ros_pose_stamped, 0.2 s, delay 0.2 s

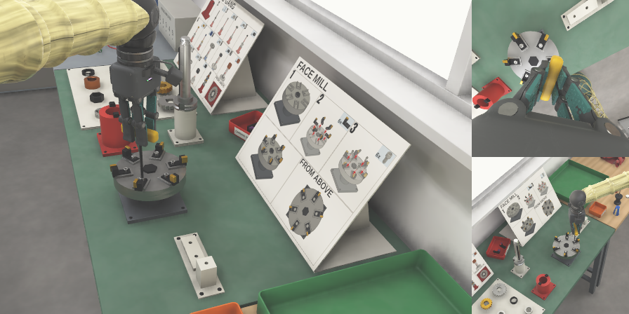R 751 -75 208, 0 1 -100, -76 -65 -1, 17. Camera 570 -916 700, 35 76 -54, 92 -39 5
pose: {position: {x: 0.7509, y: -0.0749, z: 0.2083}, orientation: {x: -0.908, y: 0.419, z: 0.001, w: 0.004}}
gripper: {position: 0.0166}

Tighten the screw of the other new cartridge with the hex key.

pose: {position: {x: 0.7497, y: -0.0756, z: 0.2060}, orientation: {x: -0.643, y: 0.766, z: 0.001, w: 0.003}}
gripper: {position: 0.0004}
